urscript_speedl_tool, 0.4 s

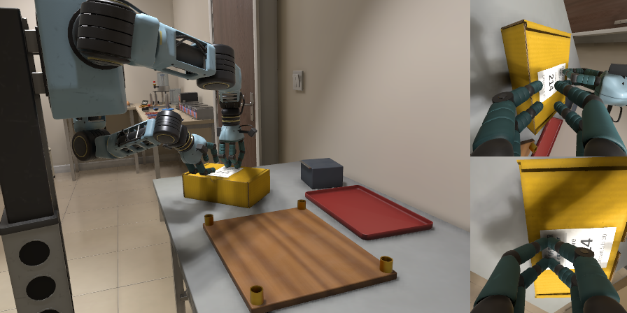R -19 307 1147, 0 100 0, -49 0 -87, 0, tips 18 -6 130, 19 4 130, -19 4 130, -19 -6 130. L -90 275 1041, 39 63 67, 31 -78 55, 16, tips 19 16 131, 19 -16 131, -19 -16 131, -19 16 131. Base. Camera 401, -1 24 97, 100 4 0

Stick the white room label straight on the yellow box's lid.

speedl(in_tool([-0.001, 0.029, -0.026, 0.00, 0.00, 0.00]), a=5) # right
rq_move(255) # right
set_thumb([0.000, 0.000, 0.000]) # right
set_index([0.000, 0.000, 0.000]) # right
set_middle([0.000, 0.000, 0.000]) # right
set_ring([0.000, 0.000, 0.000]) # right
speedl(in_tool([0.200, 0.067, 0.037, 0.42, 0.00, 0.00]), a=5) # left
rq_move(219) # left
set_thumb([0.000, 0.000, 0.000]) # left
set_index([0.000, 0.000, 0.000]) # left
set_middle([0.000, 0.000, 0.000]) # left
set_ring([0.000, 0.000, 0.000]) # left
set_base([0.000, 0.000, 0.000])
